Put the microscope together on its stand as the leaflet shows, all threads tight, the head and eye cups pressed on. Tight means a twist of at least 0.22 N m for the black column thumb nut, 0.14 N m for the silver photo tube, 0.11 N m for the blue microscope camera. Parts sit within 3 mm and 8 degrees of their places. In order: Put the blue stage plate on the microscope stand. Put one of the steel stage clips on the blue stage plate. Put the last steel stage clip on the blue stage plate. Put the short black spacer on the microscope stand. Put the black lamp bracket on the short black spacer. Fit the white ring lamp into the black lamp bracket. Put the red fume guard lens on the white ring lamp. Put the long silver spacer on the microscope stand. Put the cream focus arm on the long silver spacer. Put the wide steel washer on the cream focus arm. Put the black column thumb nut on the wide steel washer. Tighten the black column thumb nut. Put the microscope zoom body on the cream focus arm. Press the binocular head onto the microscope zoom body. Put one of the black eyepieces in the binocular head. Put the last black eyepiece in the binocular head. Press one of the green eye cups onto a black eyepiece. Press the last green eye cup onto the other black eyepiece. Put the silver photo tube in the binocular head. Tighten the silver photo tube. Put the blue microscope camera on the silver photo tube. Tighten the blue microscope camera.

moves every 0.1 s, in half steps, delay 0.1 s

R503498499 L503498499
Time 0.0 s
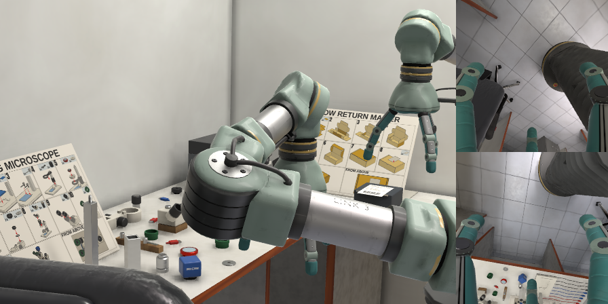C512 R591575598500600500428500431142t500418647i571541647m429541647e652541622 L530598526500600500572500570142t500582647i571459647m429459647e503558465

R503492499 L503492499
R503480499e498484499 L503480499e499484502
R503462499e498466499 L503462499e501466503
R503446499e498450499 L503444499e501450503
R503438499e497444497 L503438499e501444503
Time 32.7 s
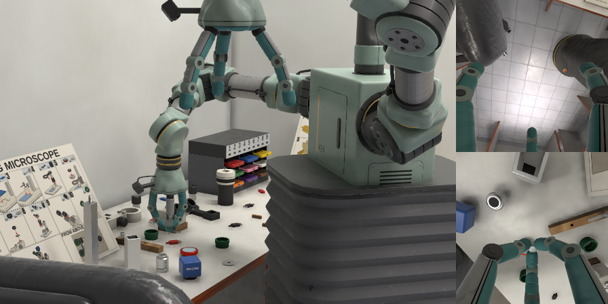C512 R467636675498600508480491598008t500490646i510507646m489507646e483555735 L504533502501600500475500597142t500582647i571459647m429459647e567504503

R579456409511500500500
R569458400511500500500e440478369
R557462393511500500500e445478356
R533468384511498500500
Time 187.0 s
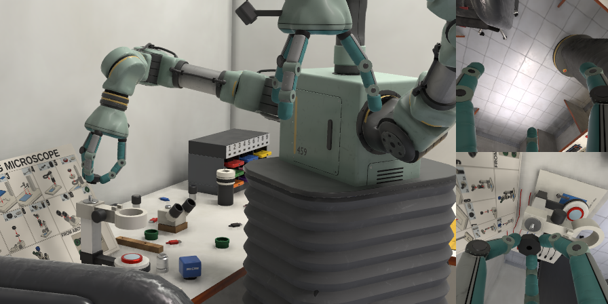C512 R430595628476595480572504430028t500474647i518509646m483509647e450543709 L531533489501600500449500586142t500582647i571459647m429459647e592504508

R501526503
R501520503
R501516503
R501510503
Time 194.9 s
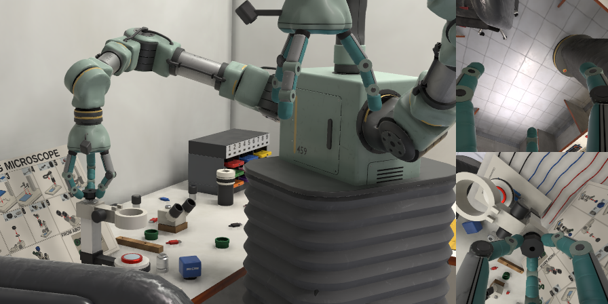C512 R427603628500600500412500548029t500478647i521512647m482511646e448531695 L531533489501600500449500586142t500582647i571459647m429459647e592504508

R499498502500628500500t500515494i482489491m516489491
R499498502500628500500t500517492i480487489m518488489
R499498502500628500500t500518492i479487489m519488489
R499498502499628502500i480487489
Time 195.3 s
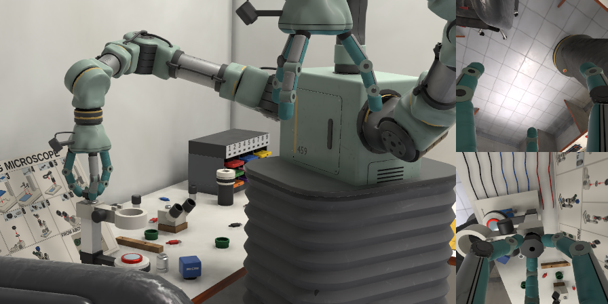C512 R428603628500600500472500596029t500478647i520512647m482510646e447534695 L531533489501600500449500586142t500582647i571459647m429459647e592504507

R499498502499628502500
R499496502499628502500
R499496504500630500500
R499496504500630500500e497510497
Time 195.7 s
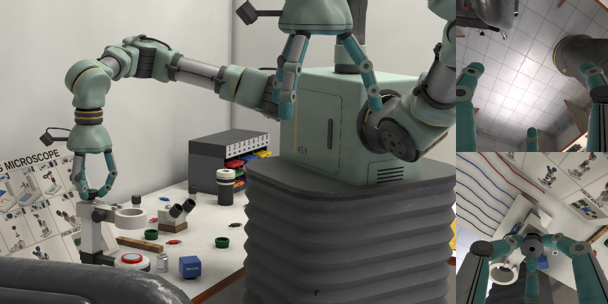C512 R428603628500600500548500588028t500478647i520512647m482511646e447536696 L531533489501600500449500586142t500582647i571459647m429459647e592504507

R499496504500630500500
R499496504500628500500
R499496504500628500500
R500496504500628500500
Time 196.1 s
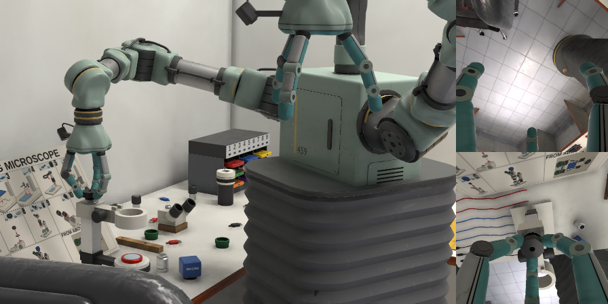C512 R427603628500600500596500527028t500478647i520512647m482511646e446538696 L531533488501600500449500586142t500582647i571459647m429459647e592504508

R500496504500628500500i481485489m519487489
R500496504500628500500
R502496505500628500500
R502496505500630500500e498510499
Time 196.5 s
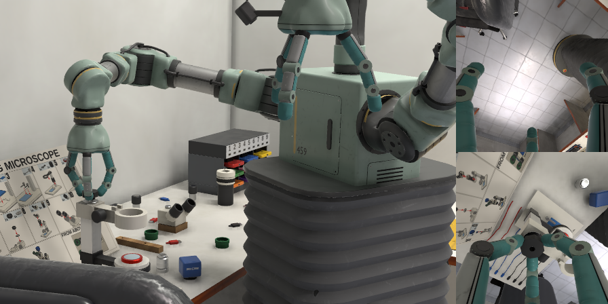C512 R427603628500600500587500450028t500478647i520512647m482511646e446541696 L531533489501600500449500586142t500582647i571459647m429459647e592504508

R502496505500630500500
R502496505500628500500
R504496506500628500500
R504496506500620500500
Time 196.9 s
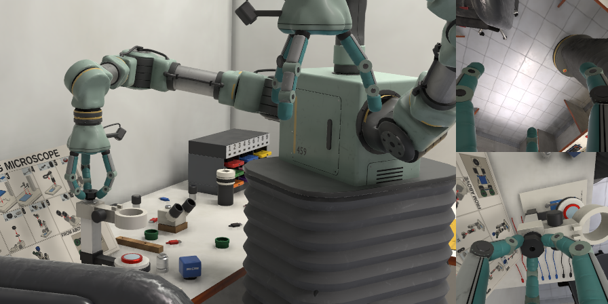C512 R427603628500600500525500403028t500478647i520512647m482511646e445543697 L531533489501600500449500586142t500582647i571459647m429459647e592504508

R505496504500584500500m518486488
R503496503500542500500
hold
hold
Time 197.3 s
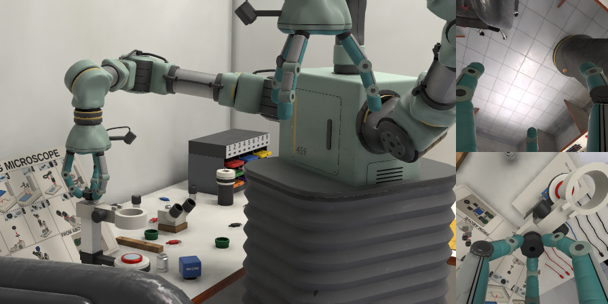C512 R427603628499600500478500402028t500478647i520512647m482511646e445546697 L531533489501600500449500586142t500582647i571459647m429459647e592504508

hold
R507496503t500509496i489492495m509492495
R507498503500492500500t500501500i499500500m501500500
R507498503500456500500t500498500i501501500m499501500
R507498503501414498500t500497500i503501500m498501500
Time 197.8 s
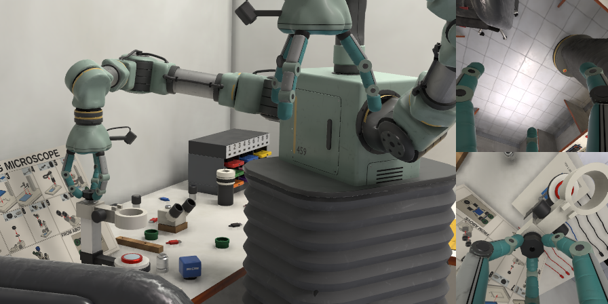C512 R427603628499600500480500402031t500477647i521513647m480512647e445546697 L531533489501600500449500586142t500582647i571459647m429459647e592504508

R506498502501384498500t500496500i504500500m498502500
R504498500500374500500t500493500i506502500m495504499
R502498501500374500500m495504499
R502498501500374500500
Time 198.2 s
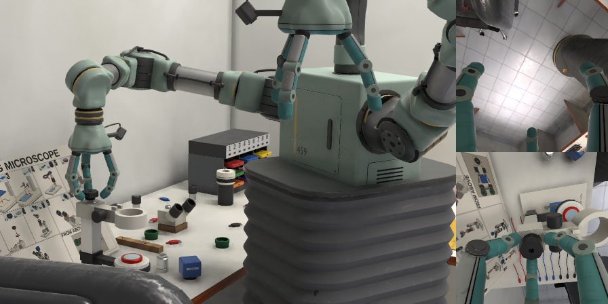C512 R428604628500600500547500412041t500471647i525515647m476514647e445544697 L531533489501600500449500586142t500582647i571459647m429459647e592504508

R501496503500374500500m498501500
R501498503500372500500
R501498503500372500500
R501498503500374500500
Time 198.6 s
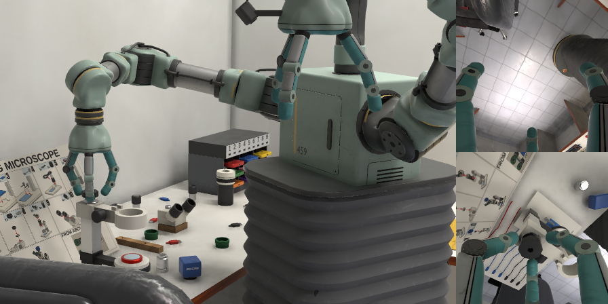C512 R428604628500600500596500471047t500469647i527516647m473516646e446541697 L531533489501600500449500586142t500582647i571459647m429459647e592504508

R501496503500374500500
R501496503500374500500e503480493
R501496503500374500500
R502498501500374500500
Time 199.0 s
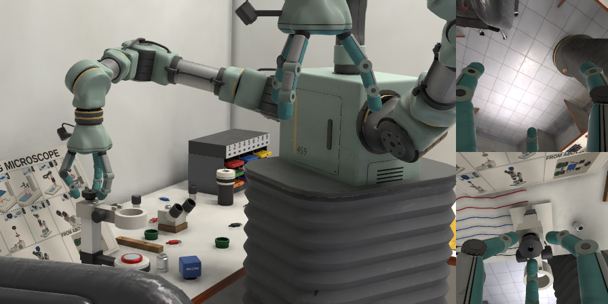C512 R428603628500600500588500547047t500469647i527516647m473516646e446538696 L531533489501600500449500586142t500582647i571459647m429459647e592504508

R502498501500374500500
R502498501500372500500
R502496501500372500500
R502498501500372500500
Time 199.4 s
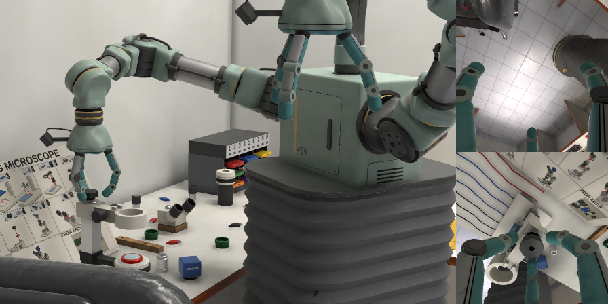C512 R428603628500600501529500596047t500469647i527516647m473516646e447535696 L531533489501600500449500586142t500582647i571459647m429459647e592504508

R502498501500374500500
R501498503500374500500
R501498503498374499500
R501498503498374499500
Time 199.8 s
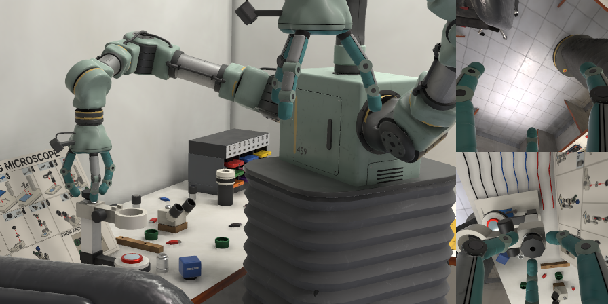C512 R428603628500600500453499588047t500469647i527516647m473516646e447533695 L531533489501600500449500586142t500582647i571459647m429459647e592504508

R501498503500374500500
R501496503500380500500
R502496501500416500500
hold
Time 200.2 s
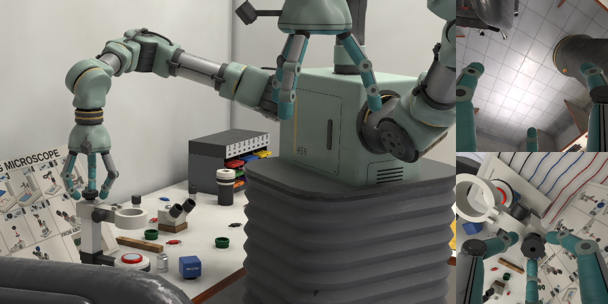C512 R428603628500600500405500532047t500469647i527516647m473516646e448532695 L531533489501600500449500586142t500582647i571459647m429459647e592504508

hold
R501498503500498500500t500505500i495497499m503498500
Rm504497500
Rt500505500i495497500
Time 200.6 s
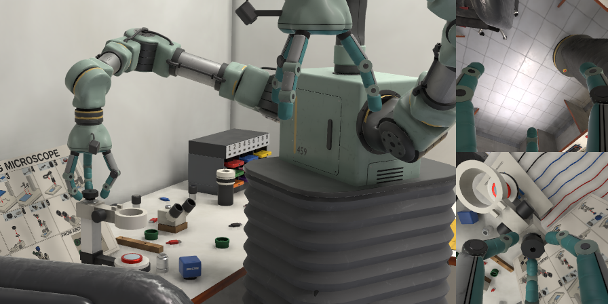C512 R428603628500600500402500522043t500471647i525515647m474515646e448532695 L531533489501600500449500586142t500582647i571459647m429459647e592504508

Rt500505500i496498500m504498500
R502498501t500505500i496498500m504498500
Rt500505500i500500499m504498500
Rm504498500
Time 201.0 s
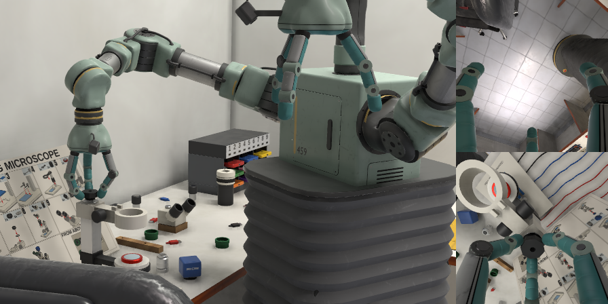C512 R428603628500600500402500522033t500477647i522513647m478513647e448532695 L531533489501600500449500586142t500582647i571459647m429459647e592504508

Rt500503499i495497499m503498499
Rt500509496i487492495m510494495
Rt500512495i483490493m514491493
R501498503500508500500t500512495
R501498503500546500500t500511495e500498496
R501498503500588500500
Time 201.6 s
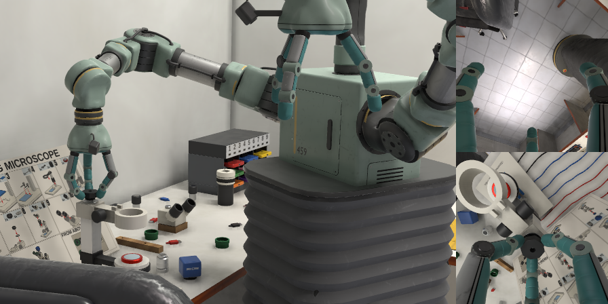C512 R428603628500600500403500523029t500479647i520512646m480512646e448532695 L531533489501600500449500586142t500582647i571459647m429459647e592504508

R501498503500618500500
R501496503500628500500
R503496503500632500500
R503498503500632500500i485492493
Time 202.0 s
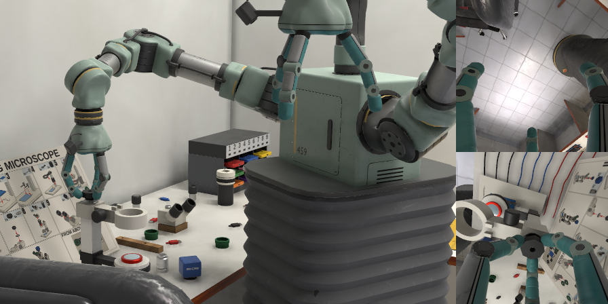C512 R428604628500600500434500575029t500479647i521512646m481512646e448532695 L531533489501600500449500586142t500582647i571459647m429459647e592504508

R503498503499632502500t500513494i483491492m514491493
R503498503500630500500t500515493i481490490m516489491
R503498503500630500500t500517492i479489489m517488490
R503496503500630500500
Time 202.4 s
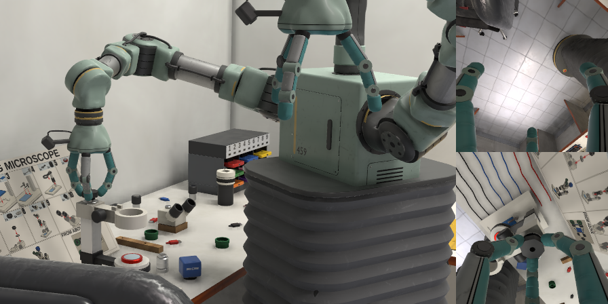C512 R428604628500600500509500600029t500479647i521511646m481512646e447535696 L531533489501600500449500586142t500582647i571459647m429459647e592504508

R503496503500632500500
R503496503500632500500
R503496503500632500500e497508497
R503496503500630500500
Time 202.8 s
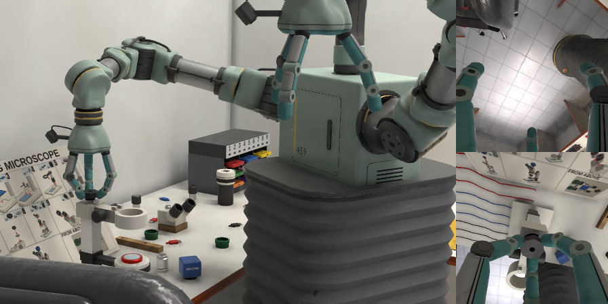C512 R427604628500600500578500562029t500478647i520511646m481511646e446538696 L531533489501600500449500586142t500582647i571459647m429459647e592504508

R503496503500630500500
R503496503500630500500
R503496503500632500500
R506496502500632500500
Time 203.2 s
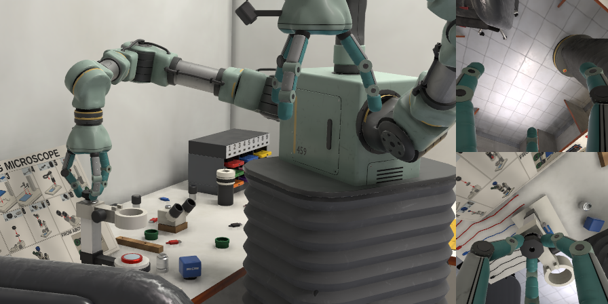C512 R427604628500600500599501486029t500479647i520512646m481511646e446539696 L531533489501600500449500586142t500582647i571459647m429459647e592504508

R506496502498632499500
R504496501498630499500i481488490
R504496501498630499500
R504496501500630500500
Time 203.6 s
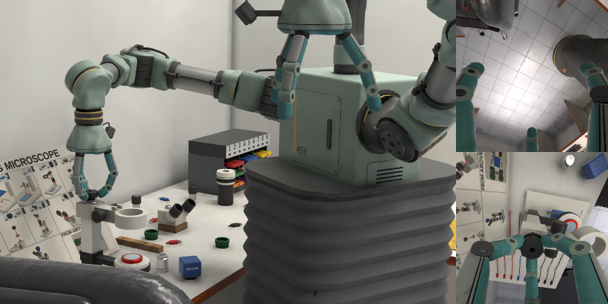C512 R427604628500600500558500419029t500479647i519512646m480511646e446543697 L531533489501600500449500586142t500582647i571459647m429459647e592504508

R504496501500630500500
R503496503500624500500e497512492
R503496503500586500500
R503496503500544500500
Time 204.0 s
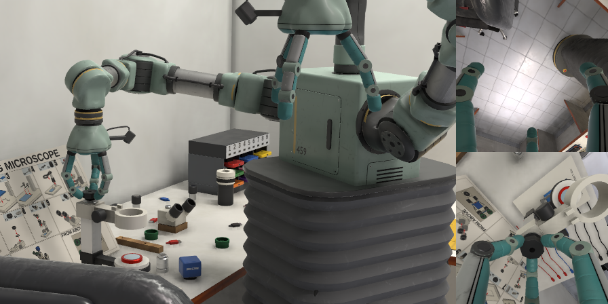C512 R427604628500600500482500402029t500479646i520512646m480511646e445546697 L531533489501600500449500586142t500582647i571459647m429459647e592504508

hold
hold
hold
R504496501t500508497i490493496m509493496
R504498501500492500500t500501500i499500500m501500500
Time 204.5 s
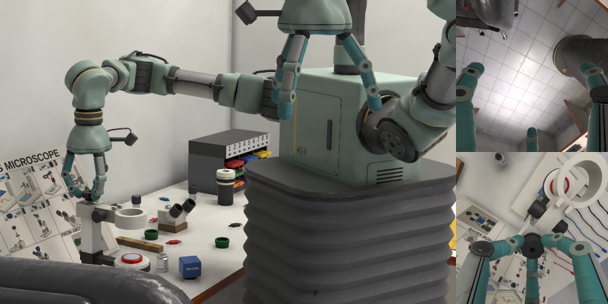C512 R427604628500600500463500407029t500479646i520512646m480512646e445547697 L531533489501600500449500586142t500582647i571459647m429459647e592504508

R504498501500454500500t500498500i501501500m499501500
R504498501500414500500t500497500i502501500m498501500
R502498501500384500500t500496499i503501499m498502499
R502498501500374500500t500493500i506502500m495503500
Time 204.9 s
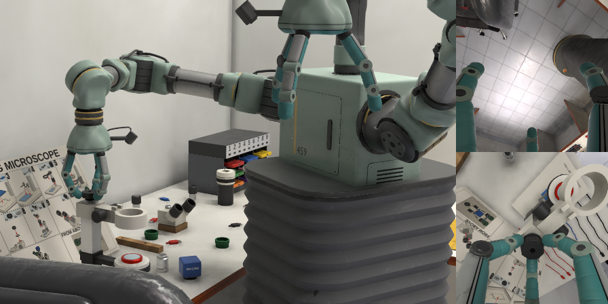C512 R428604628500600500486500401033t500477647i521514647m478513647e445546697 L531533489501600500449500586142t500582647i571459647m429459647e592504508

R502498501500374500500t500494500i505502500m494504500
R502498501500374500500
R502496501500374500500t500498500m499500500
R502496501500372500500
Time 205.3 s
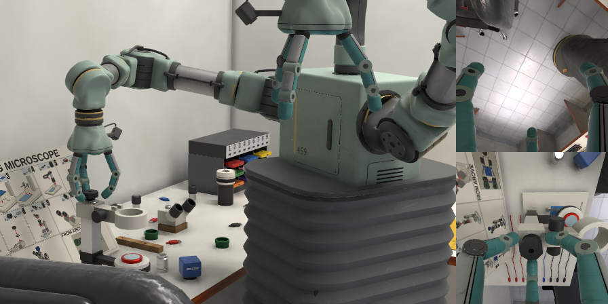C512 R428604628500600500559500419046t500470647i526515647m472516647e446543697 L531533489501600500449500586142t500582647i571459647m429459647e592504508

R501496503500372500500
R501498503500374500500
R501498503500374500500
R502498501500374500500
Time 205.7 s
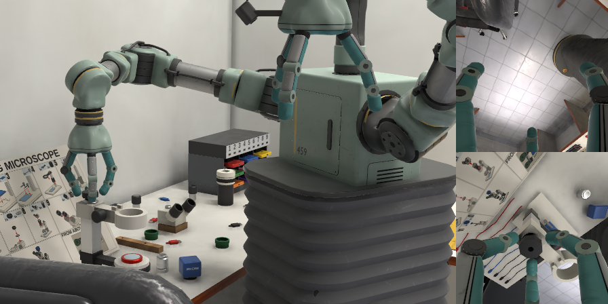C512 R428604628500600500599500485046t500469647i527516647m473515646e446540696 L531533489501600500449500586142t500582647i571459647m429459647e592504508

R501498503500374500500e503478493
R501498503500374500500
R501498503500374500500
R502498501500372500500
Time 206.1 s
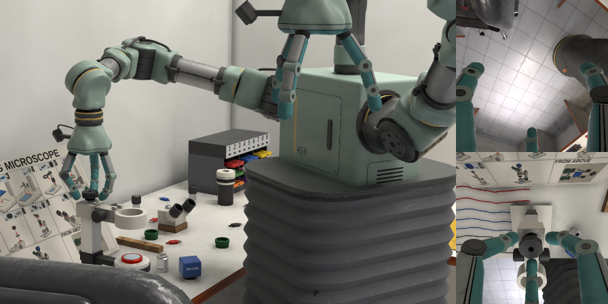C512 R428604628500600500581500559046t500469647i527516647m473515646e447536696 L531533489501600500449500586142t500582647i571459647m429459647e592504508

R502498501500372500500
R502498501500374500500
R501498503500374500500
R501498503500374500500
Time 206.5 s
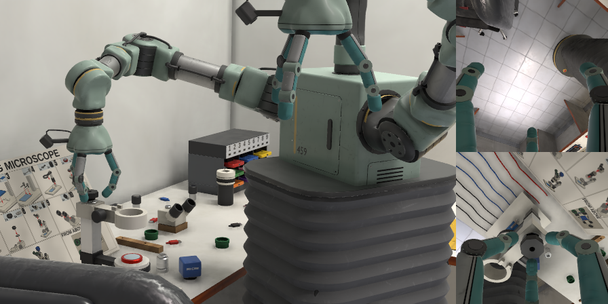C512 R428604628500600500515500599046t500469647i527516647m473515646e447534695 L531533489501600500449500586142t500582647i571459647m429459647e592504508

R501498503500372500500
R502498501500374500500
R502498501500374500500
R502496501500380500500
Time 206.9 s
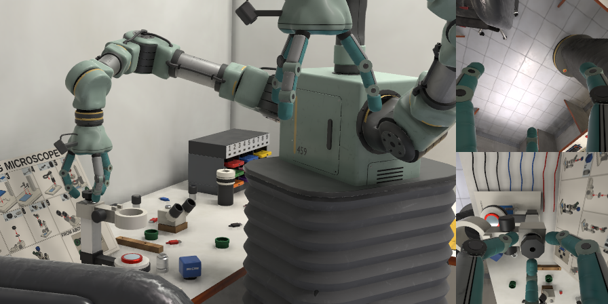C512 R428604628500600500440499580046t500469647i527516647m473515646e447533695 L531533489501600500449500586142t500582647i571459647m429459647e592504508

R501498503500416500500
hold
hold
Rt500504500i497498500m503498500
